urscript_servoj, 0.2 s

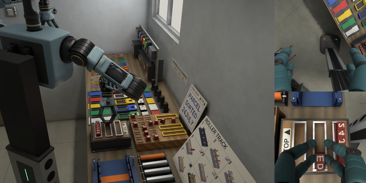R joints 25 53 -69 115 -124 100 115, 229 -243 63, -40 -23 -89, -57 82 4, 14, tips 19 -15 131, 19 15 131, -19 16 132, -19 -16 131. L joints 138 61 -109 123 -58 98 -29, 352 214 464, 0 0 -100, 0 -100 0, 112, tips 19 66 131, 19 -66 131, -19 -66 131, -19 66 131. Torso joints 890. Base. Camera -768 -871 911, 79 36 -49, 42 -91 2
servoj([0.4352, 0.9164, -1.2067, 2.0072, -2.1664, 1.7408, 2.0085]) # right
rq_move(222) # right
set_thumb([0.019, -0.015, 0.131]) # right
set_index([0.019, 0.015, 0.131]) # right
set_middle([-0.019, 0.016, 0.132]) # right
set_ring([-0.019, -0.016, 0.131]) # right
servoj([2.4153, 1.0591, -1.9066, 2.1468, -1.0140, 1.7044, -0.5136]) # left
rq_move(0) # left
set_thumb([0.019, 0.066, 0.131]) # left
set_index([0.019, -0.066, 0.131]) # left
set_middle([-0.019, -0.066, 0.131]) # left
set_ring([-0.019, 0.066, 0.131]) # left
set_torso([0.890])
set_base([0.000, 0.000, 0.0000])

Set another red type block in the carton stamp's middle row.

servoj([0.4297, 0.9384, -1.1736, 1.9666, -2.0842, 1.6902, 1.9189]) # right
rq_move(221) # right
set_thumb([0.019, -0.016, 0.131]) # right
set_index([0.019, 0.016, 0.131]) # right
set_middle([-0.019, 0.008, 0.129]) # right
set_ring([-0.019, -0.008, 0.129]) # right
